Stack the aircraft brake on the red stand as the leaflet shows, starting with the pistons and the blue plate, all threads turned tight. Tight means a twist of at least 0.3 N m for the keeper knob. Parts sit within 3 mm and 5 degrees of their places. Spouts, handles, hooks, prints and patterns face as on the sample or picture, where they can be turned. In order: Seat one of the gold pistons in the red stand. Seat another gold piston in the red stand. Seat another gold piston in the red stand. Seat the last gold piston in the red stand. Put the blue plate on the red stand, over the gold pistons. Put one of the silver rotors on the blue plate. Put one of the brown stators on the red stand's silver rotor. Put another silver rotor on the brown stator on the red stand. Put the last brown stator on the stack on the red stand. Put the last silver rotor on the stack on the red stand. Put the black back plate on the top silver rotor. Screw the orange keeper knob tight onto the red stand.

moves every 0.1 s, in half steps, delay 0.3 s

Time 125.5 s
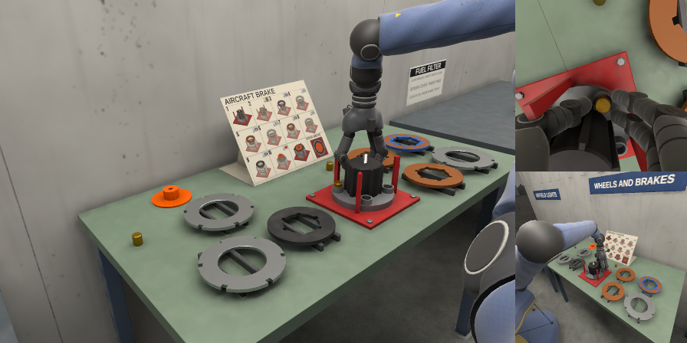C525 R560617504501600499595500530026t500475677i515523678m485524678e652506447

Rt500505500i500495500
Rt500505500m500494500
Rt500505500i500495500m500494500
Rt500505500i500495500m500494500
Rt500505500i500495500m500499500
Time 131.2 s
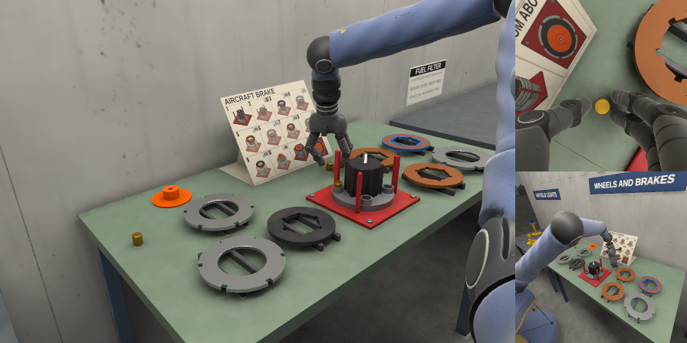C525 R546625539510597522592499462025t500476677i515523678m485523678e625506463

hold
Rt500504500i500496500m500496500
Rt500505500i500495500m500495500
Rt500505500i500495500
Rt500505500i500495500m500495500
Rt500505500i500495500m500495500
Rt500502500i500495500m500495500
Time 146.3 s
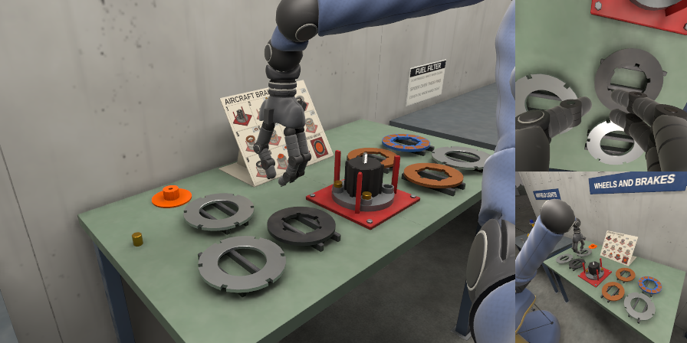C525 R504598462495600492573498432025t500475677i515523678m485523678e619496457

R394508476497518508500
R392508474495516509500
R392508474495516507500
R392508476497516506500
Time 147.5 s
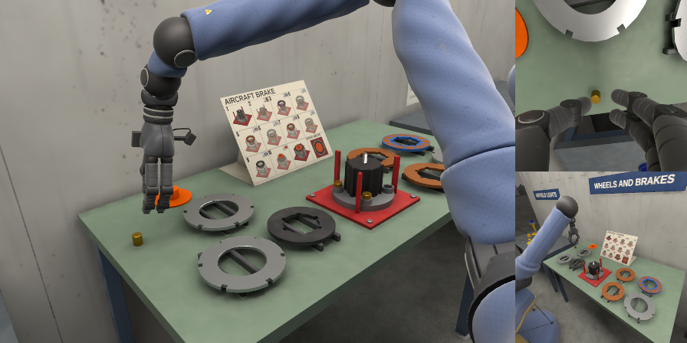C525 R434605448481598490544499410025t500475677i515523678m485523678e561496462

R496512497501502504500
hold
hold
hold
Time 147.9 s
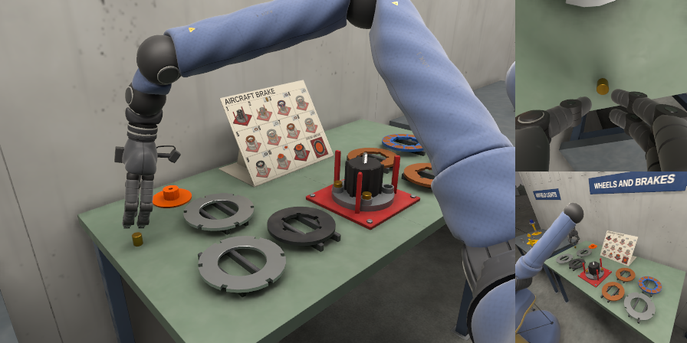C525 R423613446478597490537499407025t500475677i515523678m485523678e551506468

R500522498
R502542498
R502546500
R502532500
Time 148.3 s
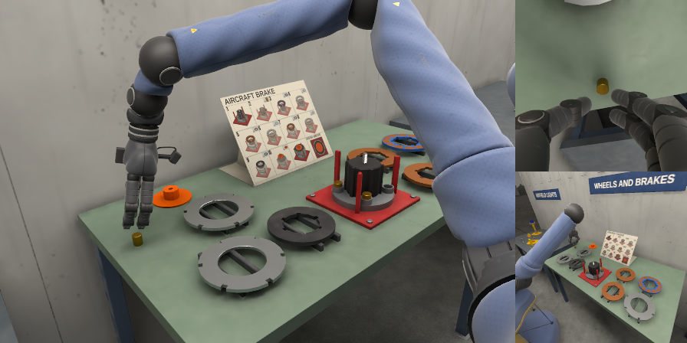C525 R423614446476597490537500407025t500475677i515523678m485523678e552507468

R504522497
R502514498
R502506498
hold
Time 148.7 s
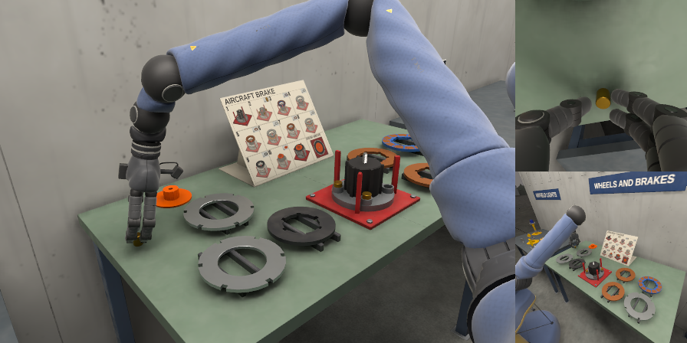C525 R423623446477597490537499407025t500475677i515523678m485523678e550510470

hold
hold
hold
hold
Rt500506500i500495500m500494500
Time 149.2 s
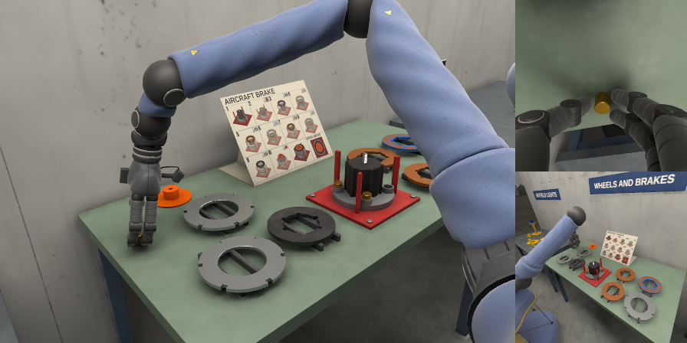C525 R423625446476597490537499407025t500475677i515523678m485523678e550511471

hold
Rt500506500i500495500
Rt500506500i500494500m500494500
Rt500503500i500494500m500494500
Rt500502499i500499499m500499499
Rt500506497i500496498m500496498
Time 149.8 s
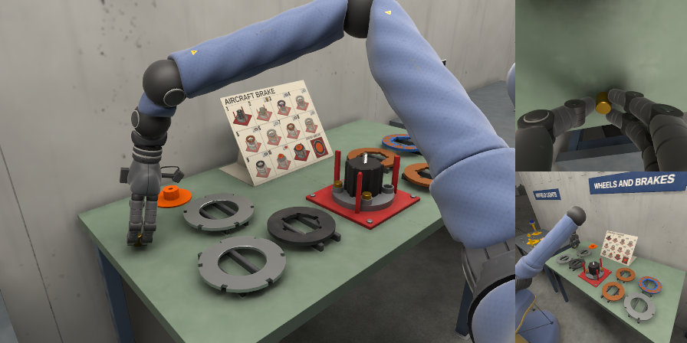C525 R423625446476597490537499407015t500481677i515518678m485518678e550511471

Rt500511495i500494497m500494497
Rt500513494i500491496m500491496
Rt500512495
R502484498i500491497
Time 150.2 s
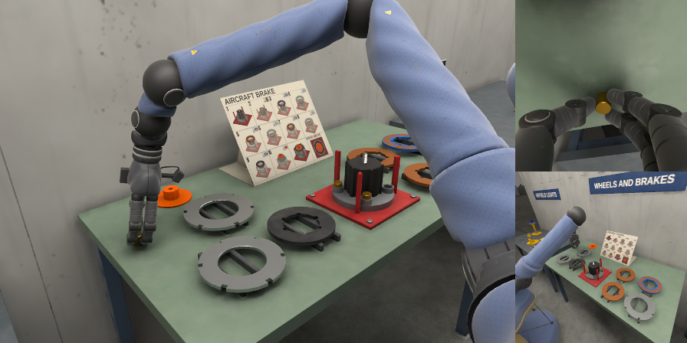C525 R423625446476597490537499407013t500482677i515517678m485517678e550511471

R502462500i500491497
R521444503
R552436511t500511496e558492509
R579442520
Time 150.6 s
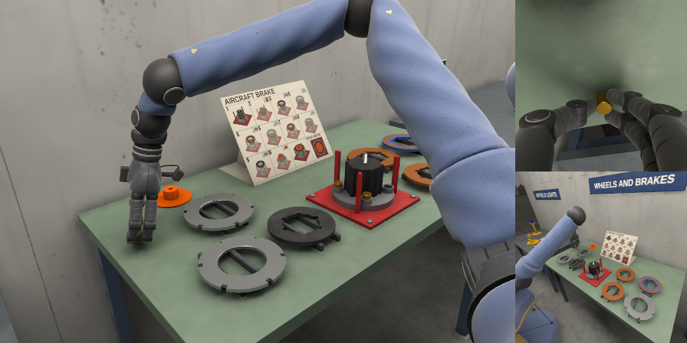C525 R424623447476597490537499407010t500484676i515517678m485516678e550511471

R594458526
R602470527500500498500
R606474526
R606474526e602532525
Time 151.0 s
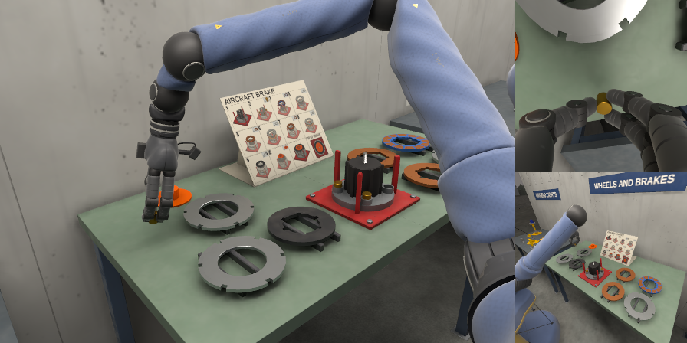C525 R436611450476597490537500407010t500484676i515517678m485516678e563508472

R607476528
R607476530
R607476528
R604476527
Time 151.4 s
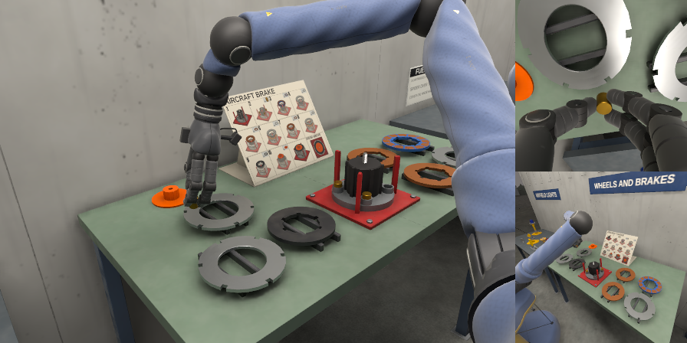C525 R458606456476596490537500407010t500484676i515517678m485516678e586513477

R600476525
R592480522e572558513
R573484519e552550511
R558486515e539540509
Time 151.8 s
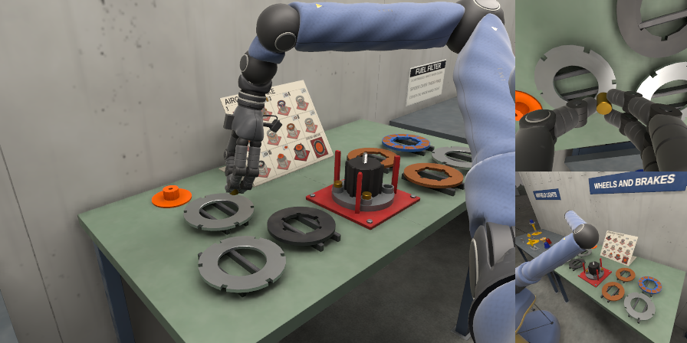C525 R481602462475596490537500407010t500484676i515517678m485516678e609523480

R552486513e535530504
R552486513e541512491
R554486513e550496479
R556484513502502498500e555488473
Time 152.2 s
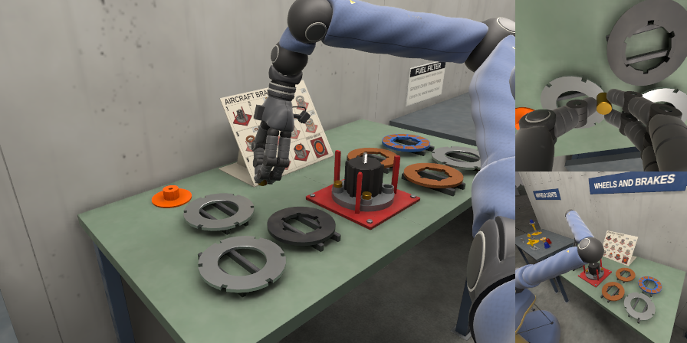C525 R496599466476596490537499407010t500484676i515517678m485516678e623534482

R556484515e557486470
R560484514e562480462
R565484516e568470451
R569482517e571458438
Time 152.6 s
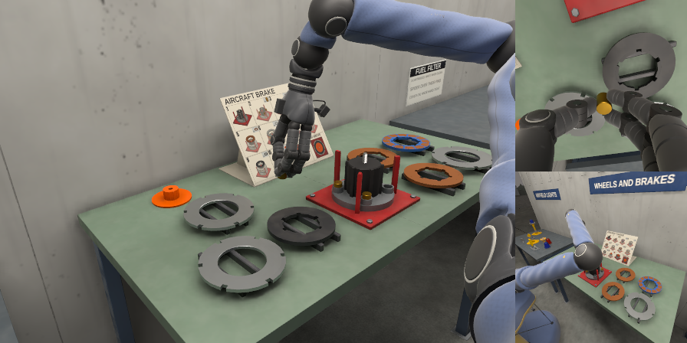C525 R506597469476597490537499407010t500484676i515517678m485516678e634535479

R575480518e574444422
R583478521e577442411
R592476524e574466422
R600476527e572490434
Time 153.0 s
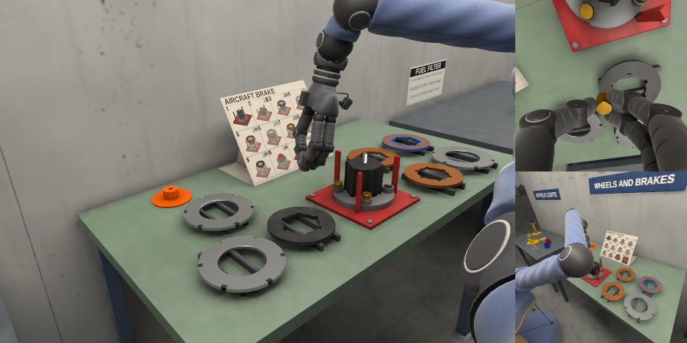C525 R520594472476597490536499407010t500484676i515517678m485516678e648529468

R605476529e568496437
R605474529e562492433
R604478527
R604490527
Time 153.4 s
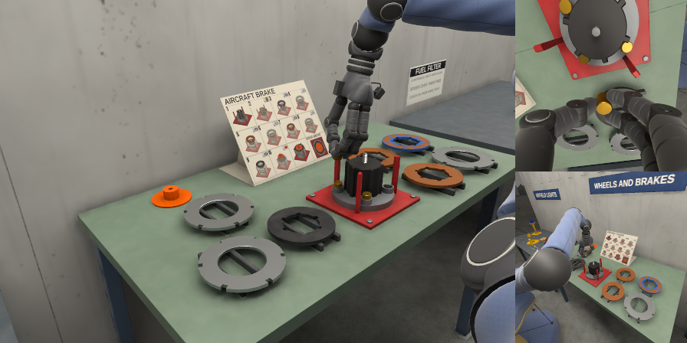C525 R543590479476597490536499407010t500484676i515517678m485516678e664521450

R598508525e543492440
R577544520i500490496m500492497e530476438
R552576515e520482455
R525588507e515514492
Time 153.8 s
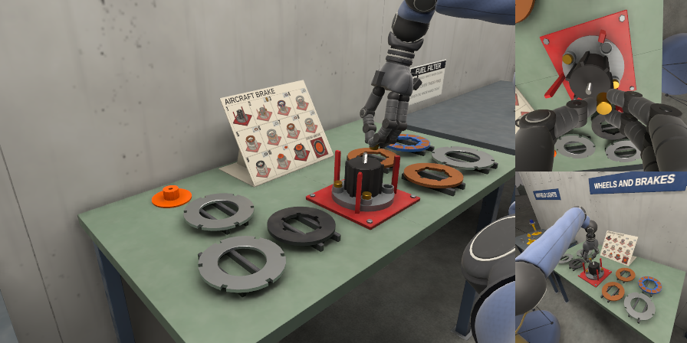C525 R565587484476596490536499407010t500484676i515517678m485516678e677520435

R506586501
R500570498
R498548498
R498522498
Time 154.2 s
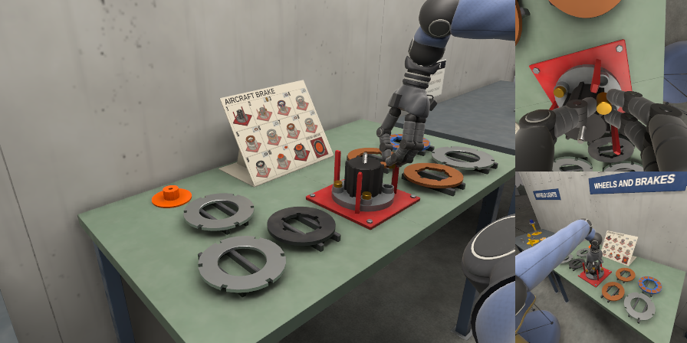C525 R575604487476597489537499407010t500484676i515517678m485516678e683519426

hold
hold
hold
R498502500
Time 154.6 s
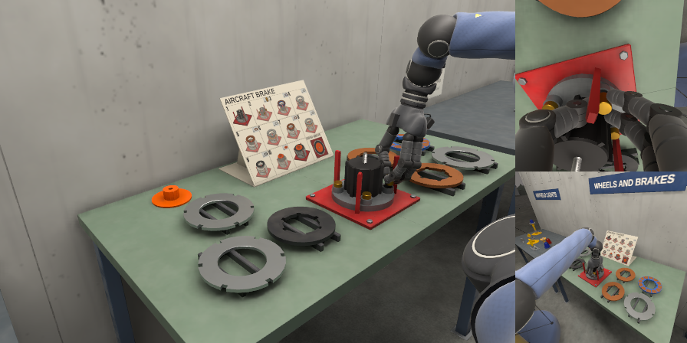C525 R575613487477597490537499407010t500484676i515517678m485516678e685525429

R496506501498500498500
R496508501
R498508500
R500506498
R500506498
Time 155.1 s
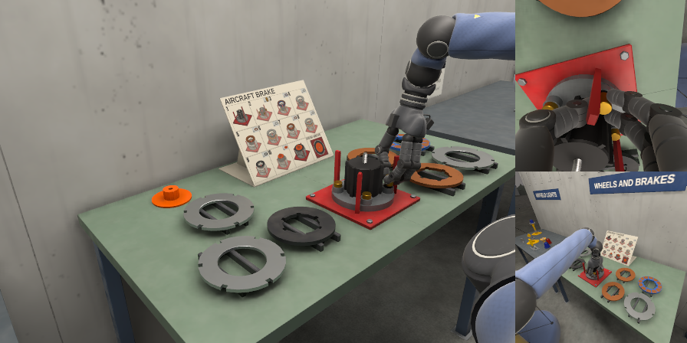C525 R575614487477597489537499407010t500484676i515517678m485516678e685525430

hold
hold
hold
Rt500505498i500495498m500496499
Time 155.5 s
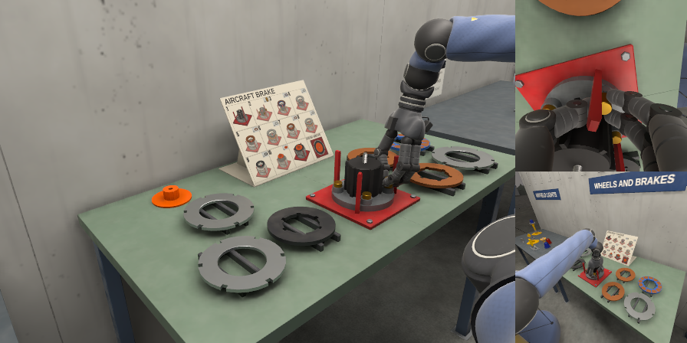C525 R575615487477597489537498407010t500484676i515516678m485516678e684525431

Rt500499500i500499500m500499500
Rt500498500i500501500m500502500
Rt500497500i500503500m500503500
Rt500497500i500504500m500504500
Rt500494500i500506500m500506500
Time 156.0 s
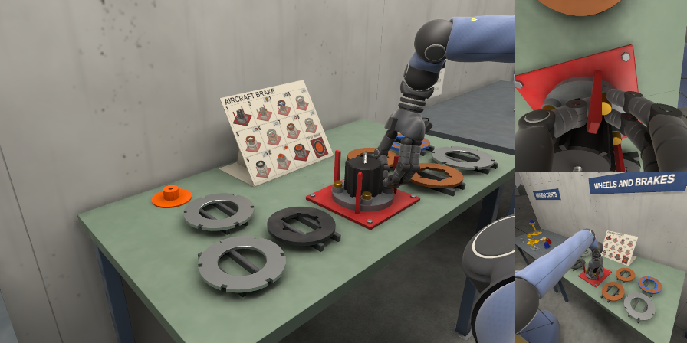C525 R575616487477597489537498407012t500482676i515517678m485516678e684526431

Ri500506500m500506500
Ri500503500m500504500
Rm500501500
hold
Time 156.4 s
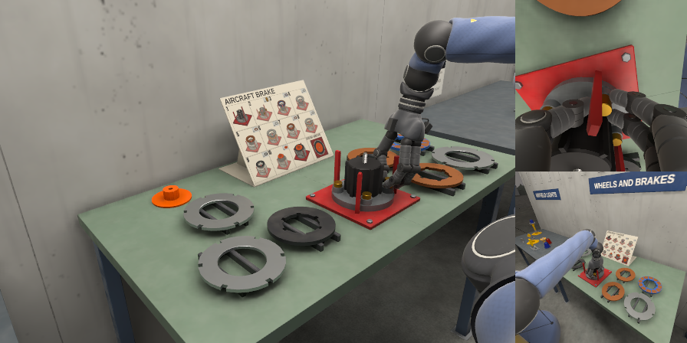C525 R575616488477597489537498407021t500478676i515522678m485521678e684526431

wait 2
R498488498
R498474498
R497464496503502496500
R497462496509506491500
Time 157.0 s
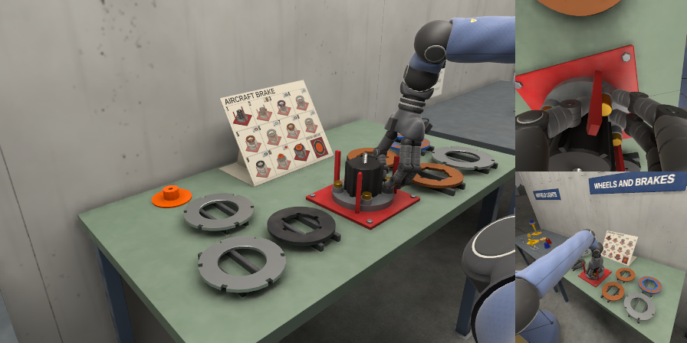C525 R575616488477597489537498407026t500475676i515524678m485523678e684526431

R496470488512508486500
R503486475512510484500
R506496469512510484500
R506498467512510486500
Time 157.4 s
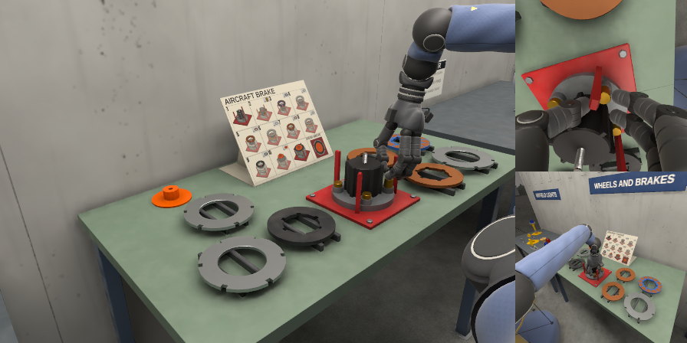C525 R575609487481598494534501406026t500475676i515524678m485523678e682521429

R505502475511508489500
R502508488
R501512496
R500512498
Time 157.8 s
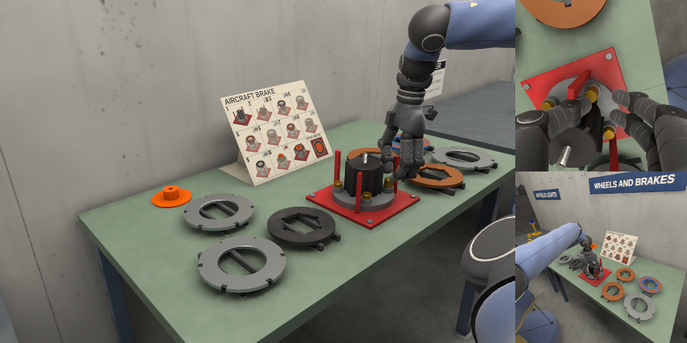C525 R576608481493600504527506404026t500475676i515524678m485523678e680515426

R500512498
R498512498
hold
R499508496
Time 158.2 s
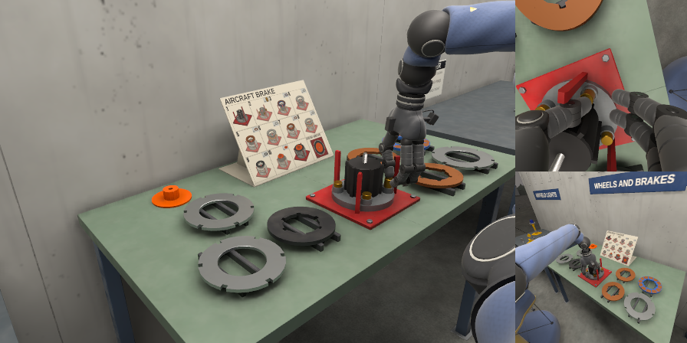C525 R577611481494600505526507404026t500475676i515524678m485523678e680514426

Rt500503500
Rt500504500
hold
R499508496t500505500
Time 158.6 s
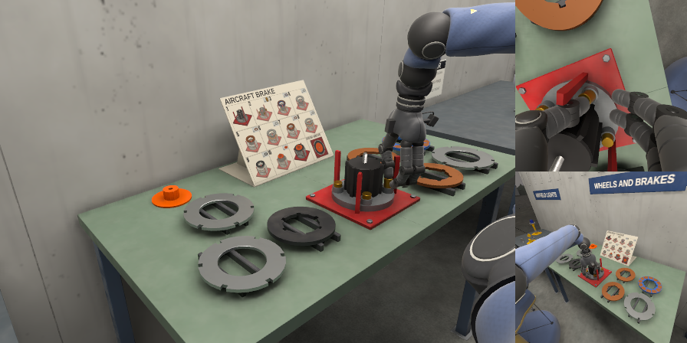C525 R577612481494600506526508404029t500472677i515524678m485523678e680515427

R499508492t500506499
R501510490
R501514490t500508499
R499518492t500510498
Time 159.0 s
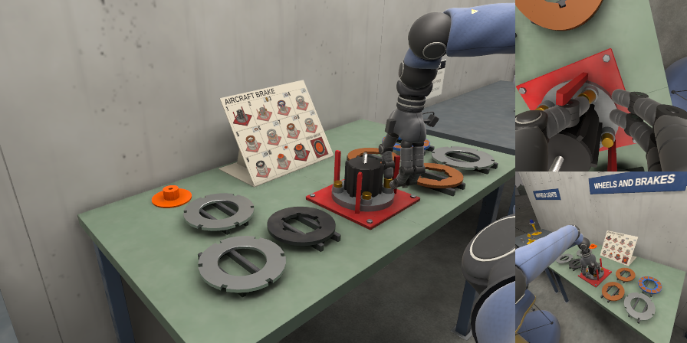C525 R577612481494600507526508404029t500472677i515524678m485523678e680515426

R499522494t500511498
R499526494t500512498
R499532492t500513498
R499532492t500513498
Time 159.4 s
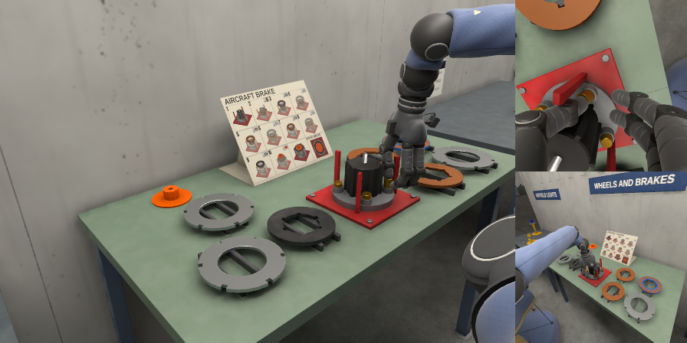C525 R577612480493599508526510404031t500470678i515524678m485523678e681516426

R499532492t500514498
hold
Rt500515498
hold
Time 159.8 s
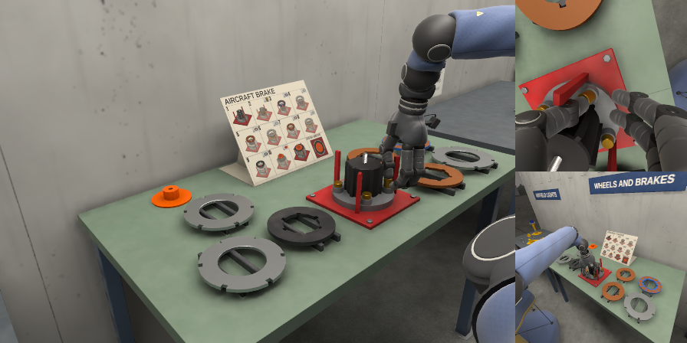C525 R577613481492599510526512404029t500472677i515524678m485523678e682517426

R501522490t500515497
R501508490t500516497
R499492490
R499476490t500517496
R499474494
R498484500t500494501
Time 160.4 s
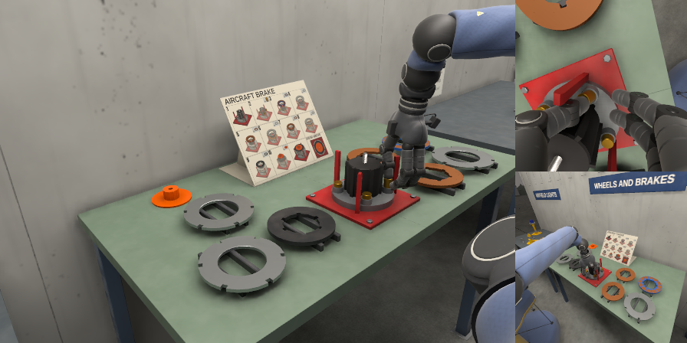C525 R577612481492599510526512404029t500472677i515524678m485523678e682516425

R498494502t500488502
R498498502
R498502500t500493501
R498508498t500497501
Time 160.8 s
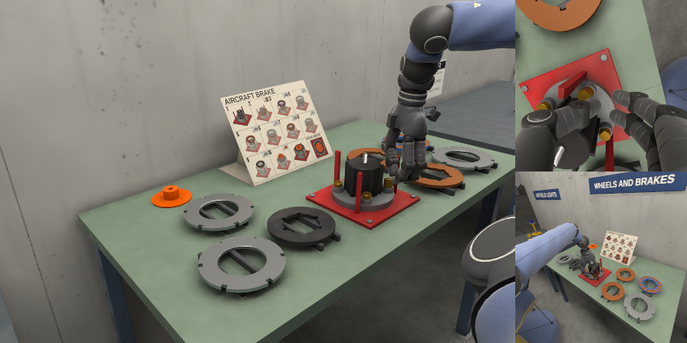C525 R577608480494600506526507404012t500489674i515524678m485523678e680513425

R500512498
R500512498
R500512498
R500510498
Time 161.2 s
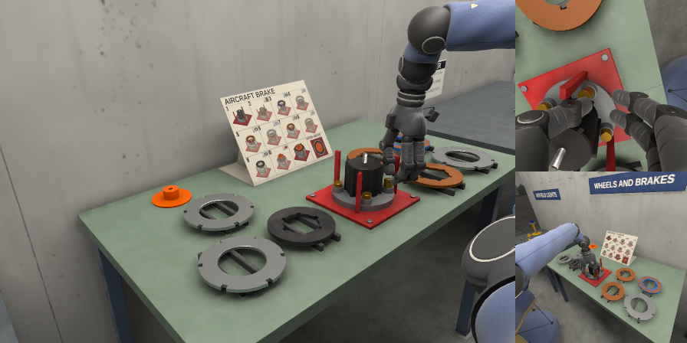C525 R576609480494600505527506404025t500476676i515524678m485523678e679514426

R500508498
hold
hold
R500512498
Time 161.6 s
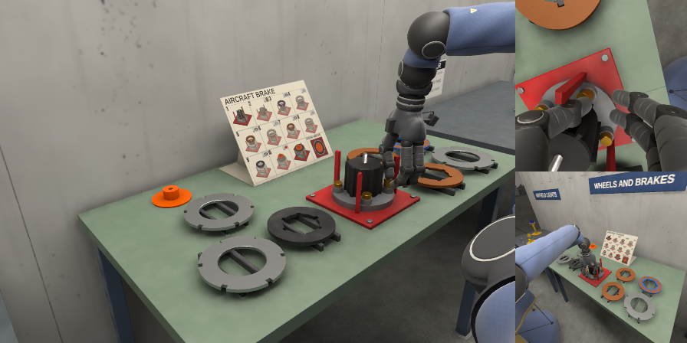C525 R577612480494600505526507404025t500476676i515524678m485523678e680515426

R500518498
R500522498t500499501
R498524498
R498524500t500497502
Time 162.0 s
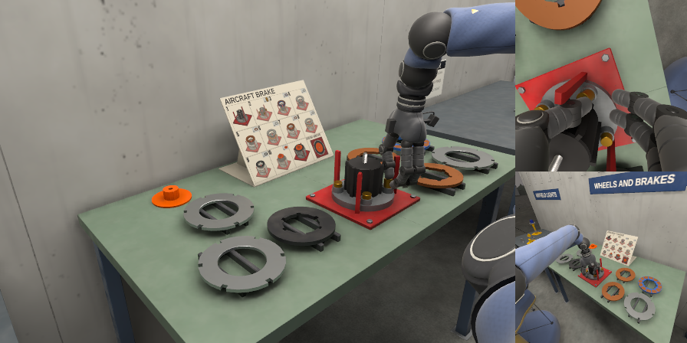C525 R577612480494600506526508404025t500476676i515524678m485523678e680515426

R500524500t500495503
R500520498
R500518498t500492504
Rt500491504
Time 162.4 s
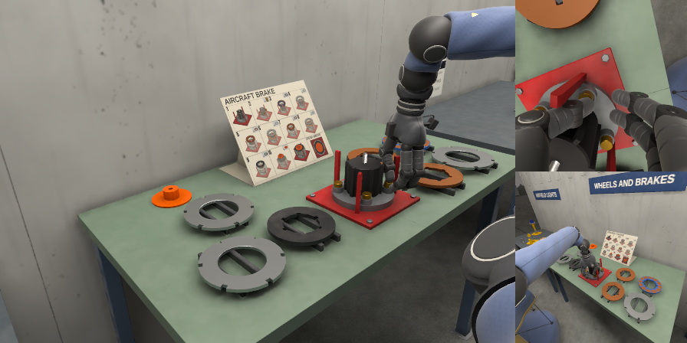C525 R576614480493600507526508404022t500479675i515524678m485523678e681516427

Rt500490505
R500516498t500489505
R500508498t500488505
R500500500t500488505
R498492500t500488505
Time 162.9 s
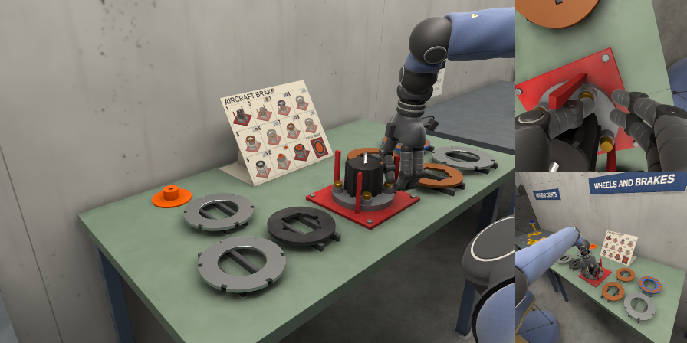C525 R576614480493600507527509404021t500480674i515524678m485523678e681517427

R496484501496500499500t500490503
R493486511496500497500
R491492523493498493500t500504498
R488502528493498491500t500508497e443460530
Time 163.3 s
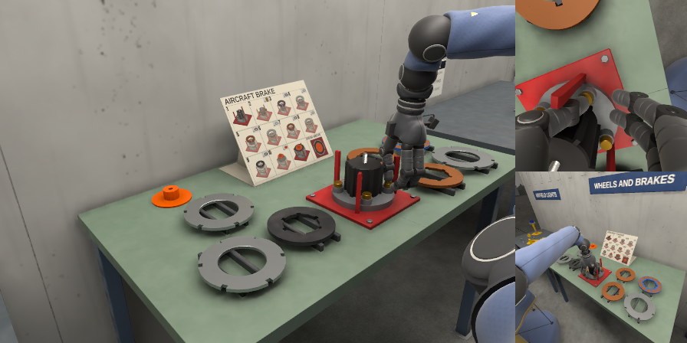C525 R577613480494600506526507404029t500472679i515524678m485523678e680516427

R488506528493498491500e438446516
R494510515e459466509
R498516502500498498500t500502499
R502516500
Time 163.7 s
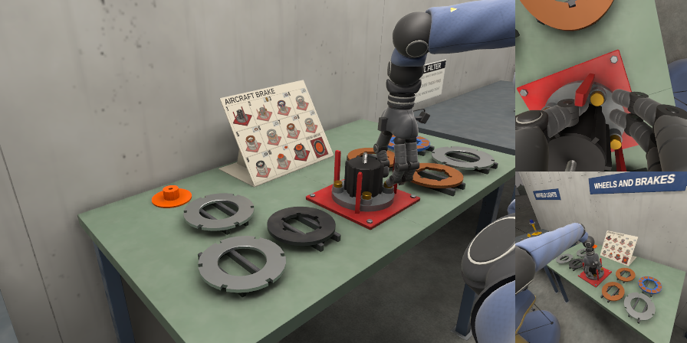C525 R575612486499600501528501404029t500472678i515524678m485523678e673510431

R500512498
R500506498
hold
R500498498
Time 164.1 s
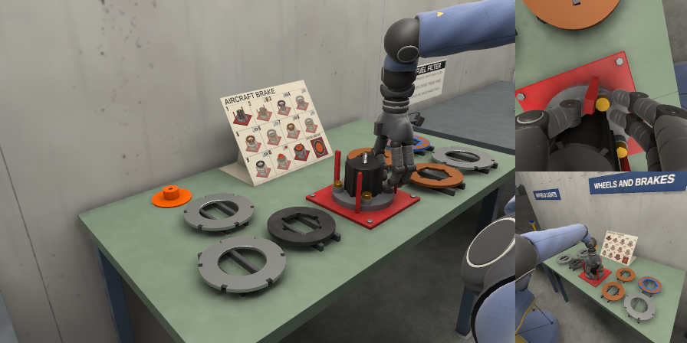C525 R575616487501600499529499404026t500475677i515524678m485523678e667506432

hold
Rt500504500i500497500m500497500
Rt500505500i500496500m500496500
hold
Rt500505500i500496500m500496500
Rt500505500i500496500m500496500
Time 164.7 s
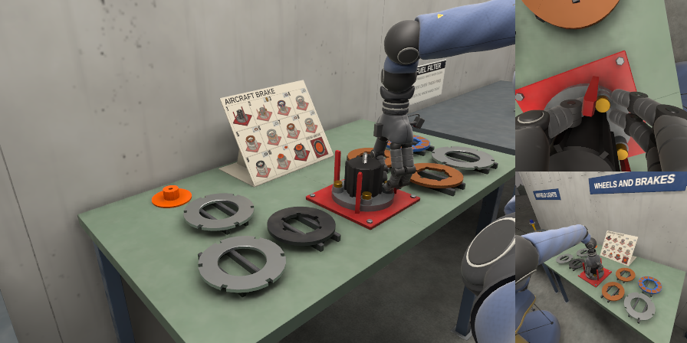C525 R575617487501600499529499404023t500477676i515523678m485522678e668507433

Rt500499500m500496500
Rt500499500i500496501m500496501
Ri500496500m500496500
Ri500495500m500500501
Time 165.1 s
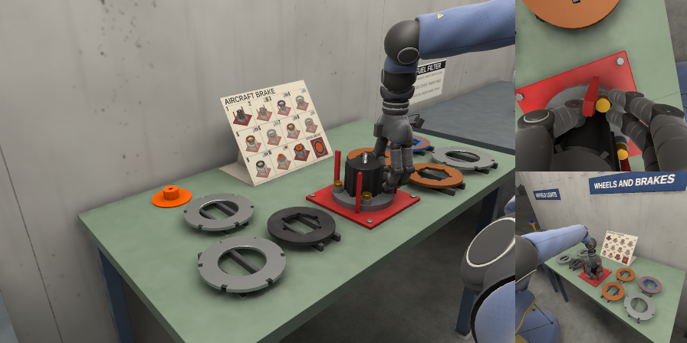C525 R575617487501600499529499404015t500481677i515519678m485518678e668507433

Rt500504499i500498499m500498499
Rt500509497i500495498m500494498
Rt500511496i500494497m500492497
hold
R500496498i500493497m500491496
R500494498t500510496m500490496
Ri500492497
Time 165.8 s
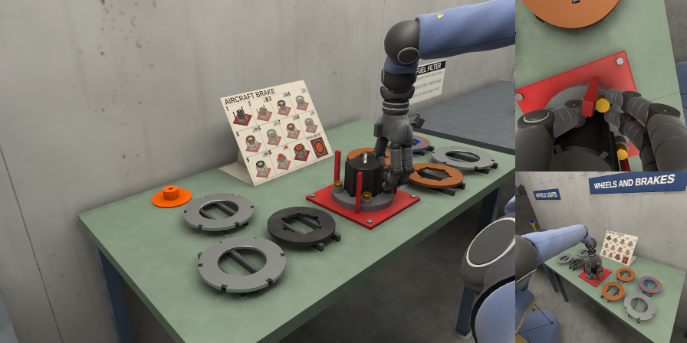C525 R575617487501600499529499404011t500482677i515515678m485515678e668507433

Rt500511496m500489496
Rt500512495i500490496m500488495
Rt500513495
Rt500510496i500492497m500491496
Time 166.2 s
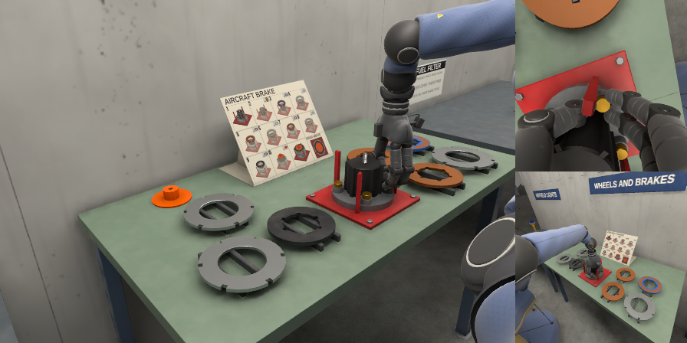C525 R575617487501600499529499404010t500482676i515515678m485515678e668506433

Rt500503499i500497499m500497499
R500496498t500499500i500501500m500501500
Rt500497500i500502500m500502500
Rt500496500i500503500m500504500
